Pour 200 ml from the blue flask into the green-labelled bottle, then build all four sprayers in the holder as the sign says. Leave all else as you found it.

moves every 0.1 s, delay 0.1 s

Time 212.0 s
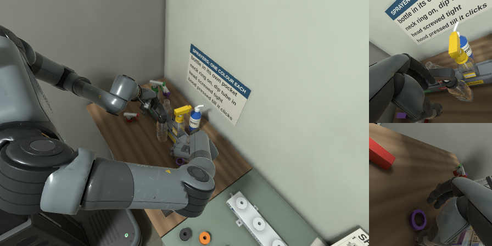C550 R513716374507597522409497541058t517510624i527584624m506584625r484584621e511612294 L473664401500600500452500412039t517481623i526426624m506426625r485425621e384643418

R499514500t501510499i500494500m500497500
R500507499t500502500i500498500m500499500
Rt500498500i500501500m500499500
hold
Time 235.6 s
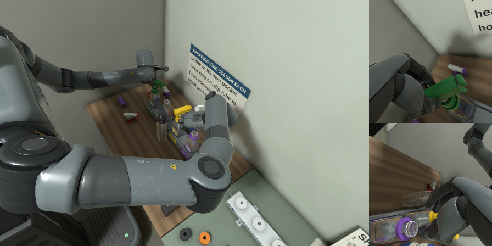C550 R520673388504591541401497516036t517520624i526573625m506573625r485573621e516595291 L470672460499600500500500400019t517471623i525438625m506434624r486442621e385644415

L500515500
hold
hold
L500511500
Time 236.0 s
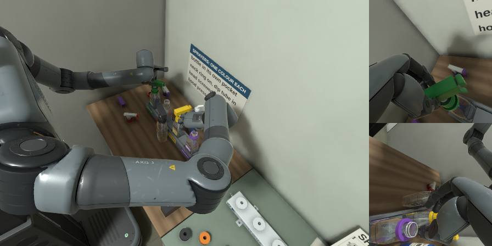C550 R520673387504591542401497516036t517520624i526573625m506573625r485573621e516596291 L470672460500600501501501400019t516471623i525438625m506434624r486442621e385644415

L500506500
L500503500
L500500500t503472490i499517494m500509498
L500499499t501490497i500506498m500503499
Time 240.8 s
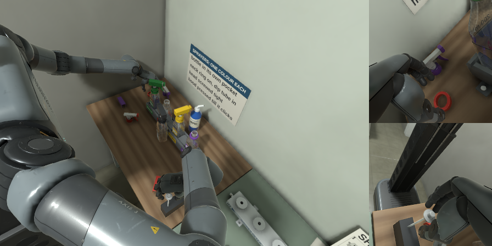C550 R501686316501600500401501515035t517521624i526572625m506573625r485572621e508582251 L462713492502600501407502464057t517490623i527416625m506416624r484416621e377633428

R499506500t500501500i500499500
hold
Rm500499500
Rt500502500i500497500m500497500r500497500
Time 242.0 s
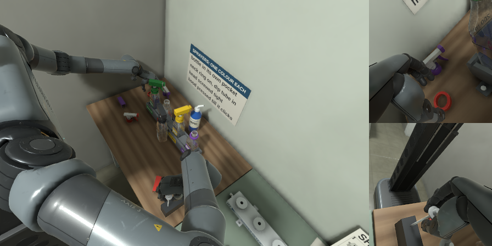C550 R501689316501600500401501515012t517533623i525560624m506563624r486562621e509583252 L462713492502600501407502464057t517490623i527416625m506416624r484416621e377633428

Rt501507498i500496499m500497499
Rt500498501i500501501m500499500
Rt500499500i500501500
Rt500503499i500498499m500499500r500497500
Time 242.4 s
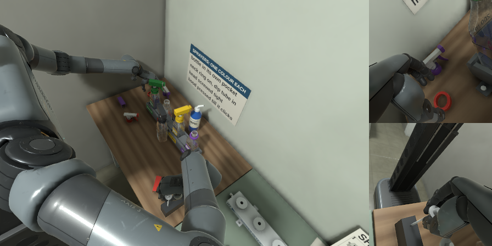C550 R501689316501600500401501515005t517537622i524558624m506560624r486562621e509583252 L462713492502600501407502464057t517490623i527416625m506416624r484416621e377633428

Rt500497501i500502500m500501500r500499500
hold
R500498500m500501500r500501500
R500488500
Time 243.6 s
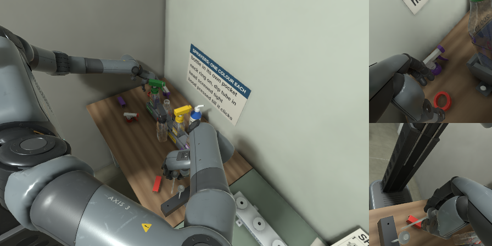C550 R506662328501600500402501521012t517532624i525561624m506561624r486561621e509573253 L462713492502600501407502463057t517490623i527416625m506416624r484416621e377633428

R515475546501505500500
R515476546501505500500
R515476547500505500500e510500535
R516478546500505500500e508498536
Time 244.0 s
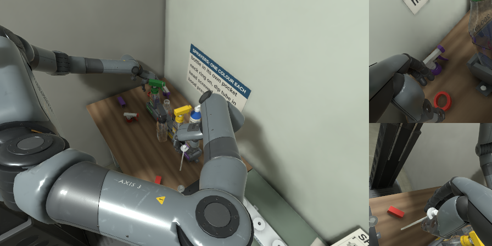C550 R513651349501600500404501528012t517532624i525561624m506561624r486561621e514575266 L461713492502600501407502463057t517490623i527416625m506416624r484416621e377633428

R516479547500505500500e506497539
R516479547500505500500
R516479547501505499500
R516482547501505499500
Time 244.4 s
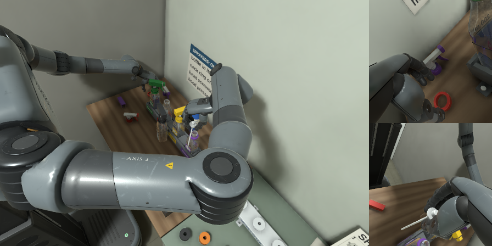C550 R519642369500600499406500535012t517532624i525561624m506561624r486561621e517574283 L462713492502600501407502464057t517490623i527416625m506416624r484416621e377633428

R514488544501504500500
R510502531500503500500
R505514514
R502513503
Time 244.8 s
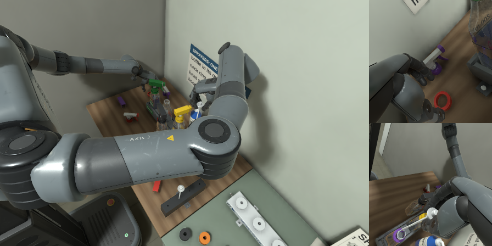C550 R525637387500600500409500540012t517532624i525561624m506561624r486561621e516577300 L461713492502600501407502463057t517490623i527416625m506416624r484416621e377633428

hold
hold
hold
hold
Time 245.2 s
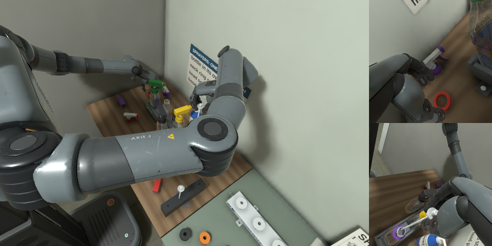C550 R526640387500600500409500541012t517532624i525561624m506561624r486561621e516578302 L462713492502600501407502464057t517490623i527416625m506416624r484416621e377633428

R501505503e499498505
R502509505e498502508
R501511504e499505507
R500515501
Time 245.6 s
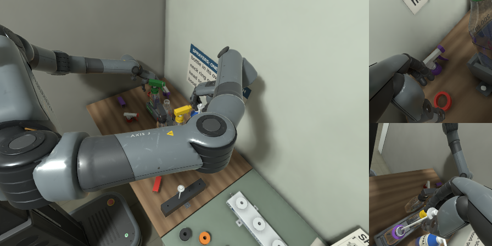C550 R526642389500600500409500541012t517532624i525561624m506561624r486561621e516578303 L462713492502600501407502464057t517490623i527416625m506416624r484416621e377633428

R500520499
R500527498
R499536498
R499544498e497520505
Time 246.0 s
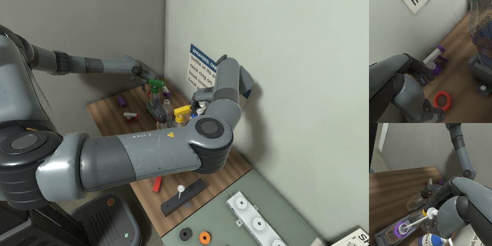C550 R526651389500600500409500541012t517532624i525561624m506561624r486561621e515583305 L462713492502600501407502464057t517490623i527416625m506416624r484416621e377633428

R499546498e496520508
R499544499e494521508
R499536499e495519509
R500525499t500497500i500503500m500503500r500504500
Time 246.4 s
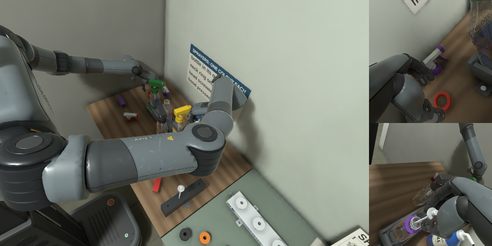C550 R526670388500600500409500541012t517532624i525561624m506561624r486561621e514592308 L462713492502600501407502463057t517490623i527416625m506416624r484416621e377633428

R500512499t500491500i501509500m500509500r499509500
Rt500490500i501510500m500510500r499510500
R500500500
hold
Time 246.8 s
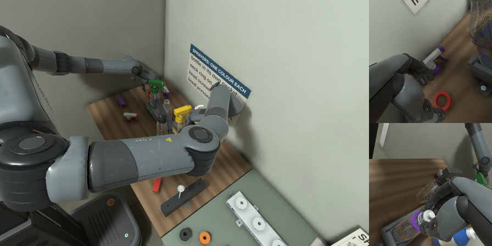C550 R526677388500600500409500541027t517525624i525569624m506569624r485569621e512596310 L462713492502600501407502463057t517490623i527416625m506416624r484416621e377633428

hold
hold
hold
hold
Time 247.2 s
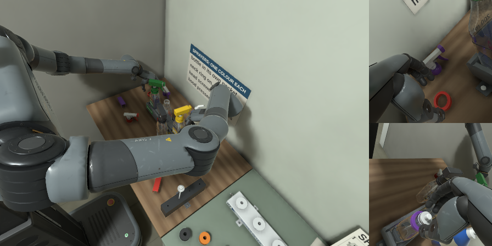C550 R526677388500600500409500541033t517522624i526572624m506572624r485572621e512596310 L462713492502600501407502463057t517490623i527416625m506416624r484416621e377633428

hold
hold
hold
R500491499t500498500i500501500m500501500r500502500 L500506500
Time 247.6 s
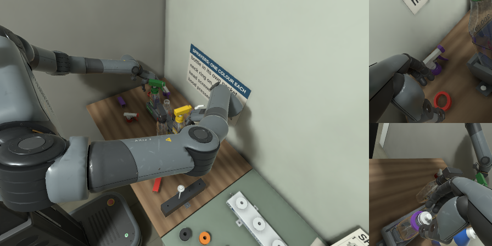C550 R526677388500600500409500541033t517522624i526572624m506572624r485572621e512596310 L462713492502600501407502464057t517490623i527416625m506416624r484416621e377633428

R501483498 L499512500
R509482489t500499500r500501500 L499517499
R517486479 L500519500t500497500i500502500m500503500r500503500
R522493472e505493480 L501518500t500495500i500501500m500501500
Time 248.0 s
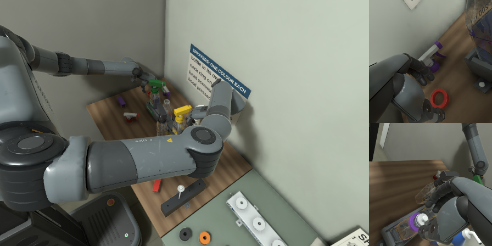C550 R528671386501600500409501541035t517521624i526573624m506573624r485573621e514593307 L461718492502600501407502463057t517490623i527416625m506416624r484416621e380634427

R523500470e504495484 L501514499t500489500i500504500m500502500r500505500
R520502475500500500500 Lt500495500i500504500m500504500
R513501483 L499502500t500493500i499509500m500510500r501508500
R506501492 Lt500490500i499512500m500512500r501512500
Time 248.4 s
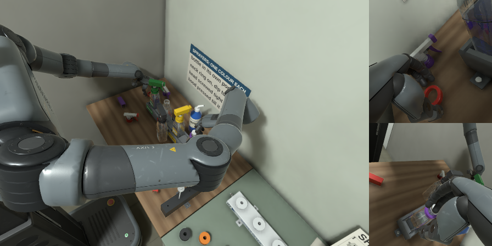C550 R537670374500600500409500541035t517521624i526573624m506573624r485573621e516591299 L462723492502600501407502464047t517483623i527420625m506419624r485421621e385635426

R502501498 Lt500490500i499513500m500512500r501512500
Lt500501500i499506500m500499500r500505500
L500502500t500496499i500503499m500501499r500503500
Lt501487497i500505498m500503498
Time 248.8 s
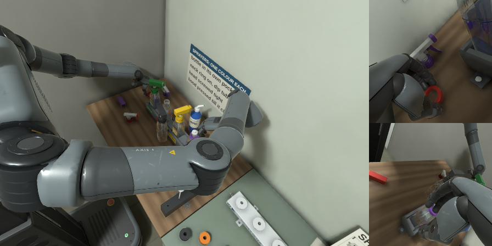C550 R538670372501600500409500541035t517521624i526573624m506573624r485573621e516592298 L461723492502600501407502464035t517481624i526430626m506428625r486433621e385635426

Lt501479495i499509497m500506498
L500501500500500499500t502479495i499510497
L500501500i499511497m500507498r500501500
hold
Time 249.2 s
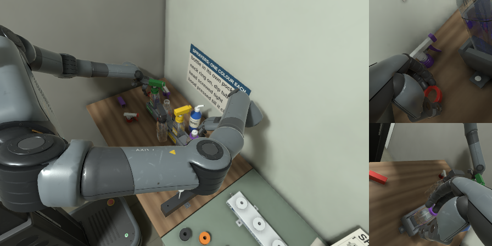C550 R538670372501600500409501541035t517521624i526573624m506573624r485573621e516592298 L461723492502600501407502464033t516479623i526431625m506427624r486434621e385635426

hold
L500490500
L500477500500498500500
L500463500500493500500t502487498i499507499m500506499
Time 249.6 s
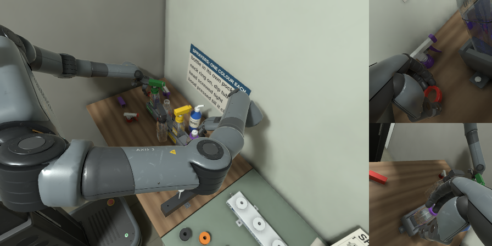C550 R539670372501600500409500541035t517521624i526573624m506573624r485573621e516592298 L461722492502600501407502464033t516478623i526431624m506427624r486435621e383635427

L500453498500487500500
L501448497500485499500t502485497i499509498
L503448495500484499500t502483496i499510497m500507498
L504448493500484500500t502481496i499511497m500508498
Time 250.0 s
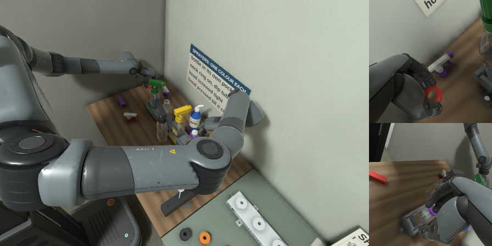C550 R538670372501600500409500541035t517521624i526573624m506573624r485573621e516592298 L462703491502600501414503449033t517479623i526430625m506427625r486435621e371634427

L505449492500484500500
L507450488499484500500
L509451483499484500500
L511454478500484501500
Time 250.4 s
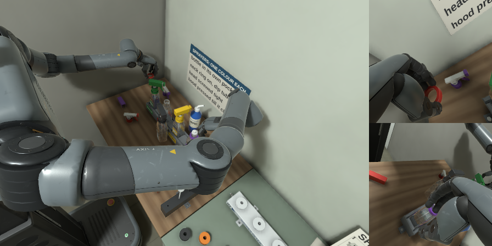C550 R538670372500600500409500541035t517521624i526573624m506573624r485573621e516592298 L464681488502600502429503430033t517478623i526431625m506427625r486435621e367635425

L514458474500484501500
L519465467499484500500
L522473461499484500500e526505497
L524483456500484501500
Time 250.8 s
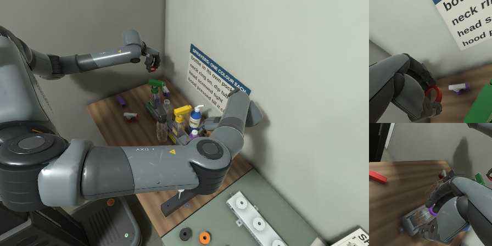C550 R538670372501600500409501541035t517521624i526573624m506573624r485573621e516592298 L469663477502600503448503415033t517478623i526431625m506427625r486435621e373637424

L525492453500484501500
L525499452500484501500
L525504453500485501500
L525510454499485500500
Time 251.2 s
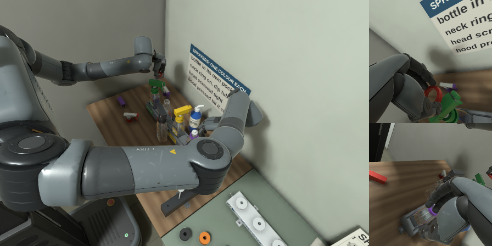C550 R538670372501600500409501541035t517521624i526573624m506573624r485573621e516592298 L479658457501600503471503404033t517478623i526431625m506427625r486435621e386640420

L523517457499484500500e533506479
L519527464500484500500e527505479
L514534473500486501500
L507533485500491500500
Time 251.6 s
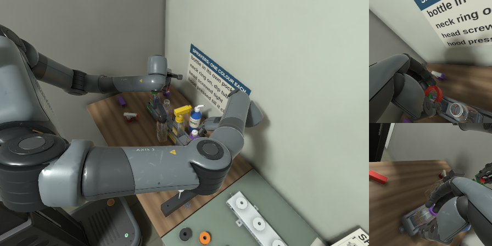C550 R539670372501600500409500541035t517521624i526573624m506573624r485573621e516592298 L489665439501600503494503400033t517478623i526431625m506427625r486435621e400643410

L502526495500495500500
L499515500t503484497i499509498m500507498
Lt502487497i499507498m500506498
L500501500
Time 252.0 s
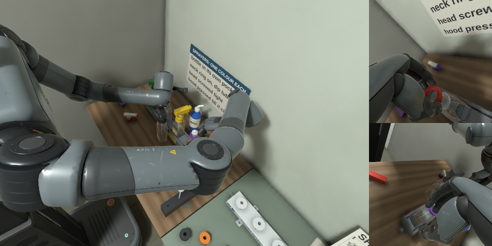C550 R539670372501600500409501541035t517521624i526573624m506573624r485573621e516592298 L491677435500600503504503400033t517479623i526431625m506427625r486435621e403645406

hold
hold
L501501501499500501500
L501502501
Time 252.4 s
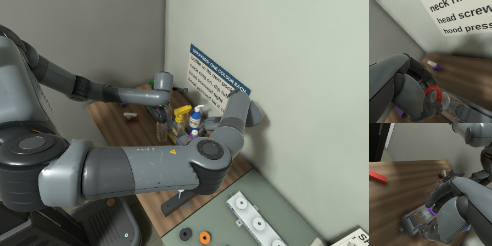C550 R539670372501600500409500541035t517521624i526573624m506573624r485573621e516592298 L491677435500600503504503400033t517479623i526431624m506428624r486435621e403645405

L501503501499500501500
L500503500
L500503500
L500503500
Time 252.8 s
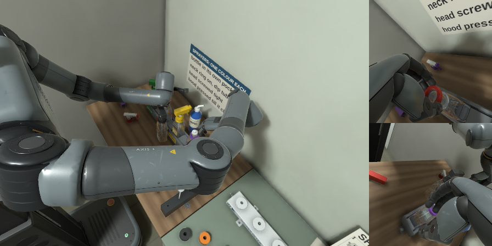C550 R538670372501600500409500541035t517521624i526573624m506573624r485573621e516592298 L491678436498600502504502400033t517479623i526431624m506428624r486435621e404645405

L500502500
L500502500
L500502500
L500502500
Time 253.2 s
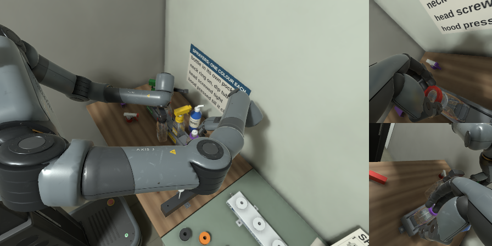C550 R538670372501600500409500541035t517521624i526573624m506573624r485573621e516592298 L491679436498600502503502400033t517479623i526431624m506428624r486435621e404645405

hold
hold
L499500500
hold
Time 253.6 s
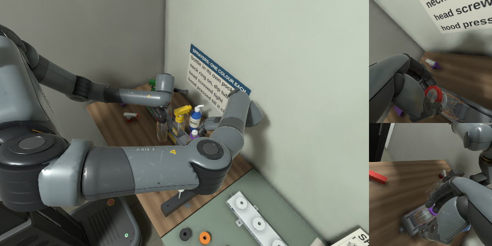C550 R538670372501600500409500541035t517521624i526573624m506573624r485573621e516592298 L491680436498600502503502400033t517479623i526431624m506428624r486435621e404645405

L500501500
L500505500
L500510500
L499512500
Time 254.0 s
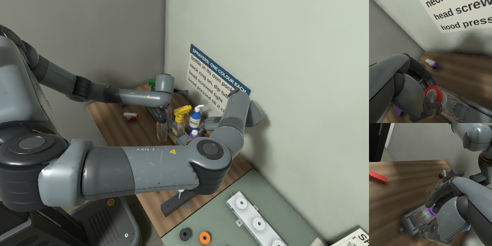C550 R538670372501600500409500541035t517521624i526573624m506573624r485573621e516592298 L491681436498600502503502400033t517479623i526431624m506428624r486435621e403645405

L499511500t501490498i500505499m500504499
L500506500t500496500i500502500m500502500
L500502500t500501500i500499500m500499500r500499500
Lt500501500i500499500m500499500r500498500
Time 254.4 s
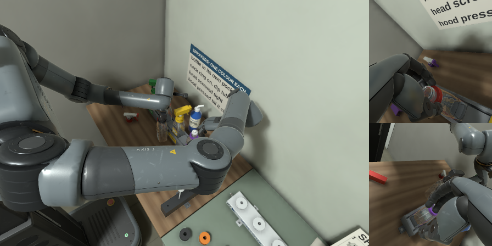C550 R538670372501600500409500541035t517521624i526573624m506573624r485573621e516592298 L491685436498600502504502400034t517480623i526430625m506427625r486435621e403646404

Lt500501500i500498500m500498500r500497500
Lt500502500i500498500m500497500r500497500
Lt500505500i501493500m500494500r499493500
Lt500505500i501493500r499488500
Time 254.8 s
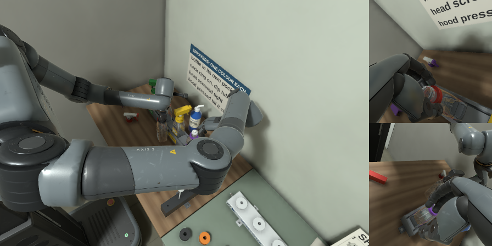C550 R538670372501600500409500541035t517521624i526573624m506573624r485573621e516592298 L491685436498600502503502400039t517482624i526428625m506425625r486432621e403646404

Li501494500r499489500
hold
hold
hold
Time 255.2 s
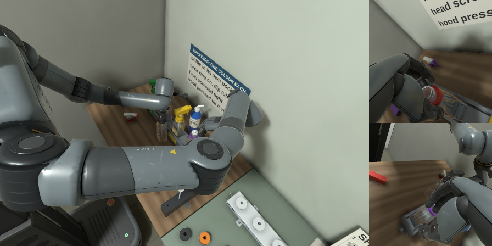C550 R538670372501600500409500541035t517521624i526573624m506573624r485573621e516592298 L491685436498600502503502400049t517486624i527421625m506420625r484420621e403646404

hold
hold
R494498489 L500489500
R487497477 L500475500500501500500t500496500i500503500m500503500r500503500
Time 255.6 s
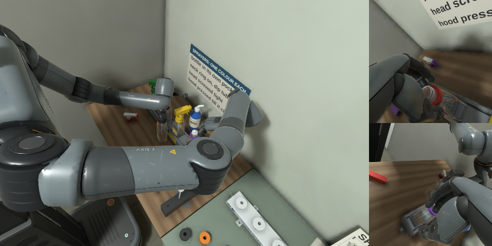C550 R538670372501600500409500541035t517521624i526573624m506573624r485573621e516592298 L491685436498600502503502400050t517486624i527420625m506420625r484420621e403646404

R481496463 L498461503500504500500t500494500i500505500m500505500r500505500e500494512
R476495454e501482448 L495454508500507500500m500505500r500505500e496492517
R473494451e496480447 L491456520500510500500i500501500m500501500r500504500e491492521
R473494452e492482450 L486464532499511500500t501491498i500505499m500502499e485492522
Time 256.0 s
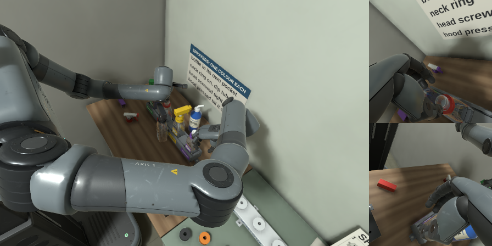C550 R531669358501600500409501541035t517521624i526573624m506573624r485573621e517586280 L490670438498600502498502400041t517482624i526424625m506424625r485424621e402644409

R473496451e488483451 L482475542499511500500t500498500i500502500m500501500e479492523
R473498451e485483455 L481484547499511500500t500493499i500505499m500504499e475491522
R474502452e483486460 L480492549500511500500t500504501i500499501m500501501
R477507456e483487467 L479496549500511499500
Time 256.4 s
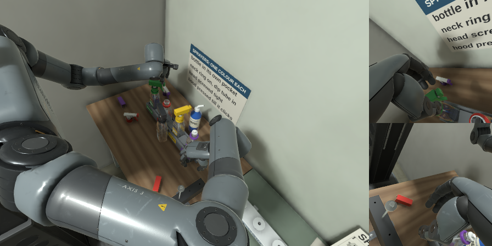C550 R519668337501600500409501541035t517521624i526573624m506573624r485573621e512578259 L484659454498600501481501402033t517477623i526428624m506426624r485426621e394640418

R484516470e490498481 L479500549500511499500t500505501
R493520487e499506497 L479502550500511500500i500499500m500499500
R498515498 L480506549500511500500
R501506501 L482510546500511499500
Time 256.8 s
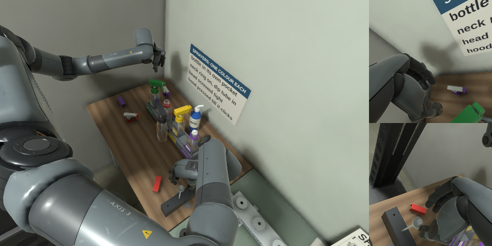C550 R512673323501600500409501541035t517521624i526573624m506573624r485573621e508576250 L475658475499600501465500406037t517480624i526426625m506426625r485426621e384635425

L485513535500509499500
L490513521500506500500
L495508509
hold
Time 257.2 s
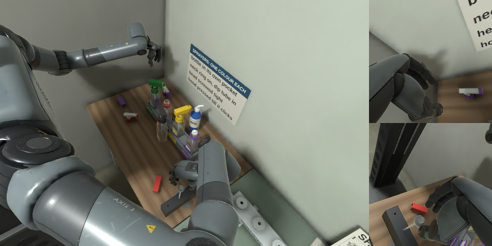C550 R512675324501600500409501541035t517521624i526573624m506573624r485573621e508577251 L468663491499600500453500412038t517481624i526426625m506426625r485426621e378633428

hold
hold
hold
hold
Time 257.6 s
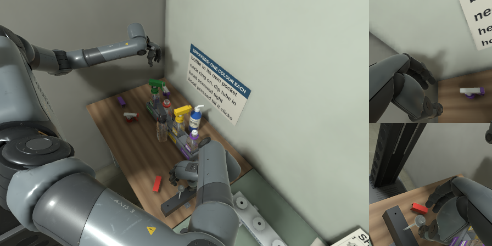C550 R512675324500600500409500541035t517521624i526573624m506573624r485573621e508577251 L468664491499600500452500412038t517481624i526426625m506426625r485426621e378633428

L500500499
hold
hold
hold
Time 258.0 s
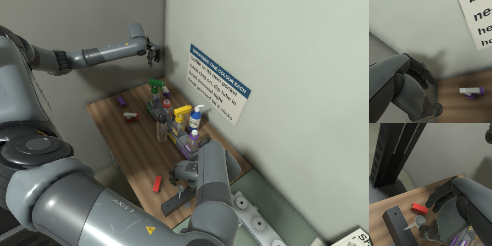C550 R512675324501600500409501541035t517521624i526573624m506573624r485573621e508577251 L468664491499600500452500412038t517481624i526426625m506426625r485426621e378633428

R499505500
R500511500
R500516500
R500518501501499500500
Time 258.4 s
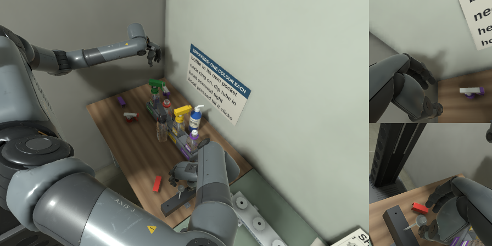C550 R512677324500600500409500541035t517521624i526573624m506573624r485573621e508578251 L468664491499600500452500412038t517481624i526426625m506426625r485426621e378633428

R500521500
R500522500t500503500i500498500m500498500r500497500
R500517500i500499500m500500501
R499511500t500507499i500497500m500499500
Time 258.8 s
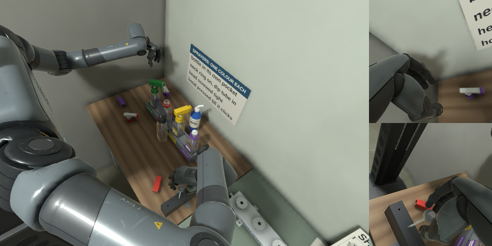C550 R512686324500600501408500540035t517521624i526572624m506572624r485573621e510583254 L468664491499600500452500412038t517481624i526426625m506426625r485426621e378633428

R500506500t500501500i500501500
Rt500505499i500498500m500498499
Rt500498500i500499500m500498500
Rt500502500m500499500r500496500
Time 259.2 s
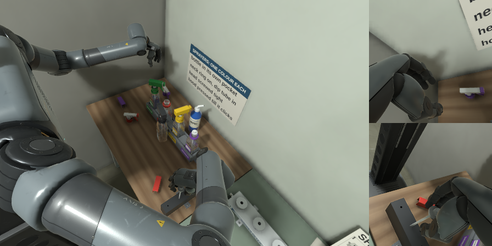C550 R512689324500600501408500540029t517526623i526571624m506571624r485570621e510585255 L468664491499600500452500412038t517481624i526426625m506426625r485426621e378633428

Rt500499500i500499500m500499500r500497500
Rt500503500i500496500m500496500r501494500
Rr501494500
Ri500496500m500496500
